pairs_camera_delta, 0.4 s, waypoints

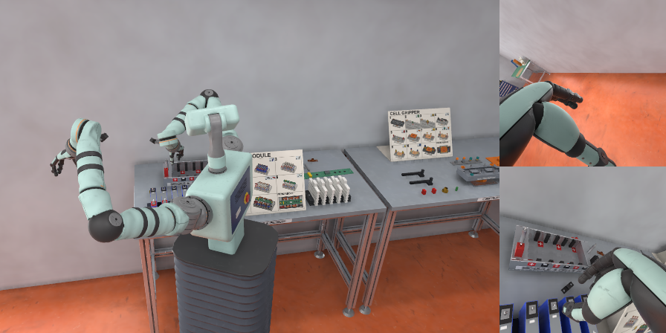R -341 -28 1977, -20 78 59, 50 -44 75, 20, tips 12 17 104, 13 62 105, 5 37 63. L -572 27 1372, -4 85 52, 95 19 -23, 81, tips 13 10 103, 18 -89 104, 3 -90 105. Base. Camera 1287, 4 -85 -52

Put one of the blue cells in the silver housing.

R: position x=+43 y=+65 z=+34 rotation rx=+0.3 ry=+23.5 rz=+16.6 grip=+1 thumb thumb_x=+1 thumb_y=+0 thumb_z=+0 index index_x=+0 index_y=+0 index_z=+0 middle middle_x=+0 middle_y=+0 middle_z=+0 | L: position x=+0 y=+0 z=+0 | base forward=+0 left=+0 turn_left=+0.0
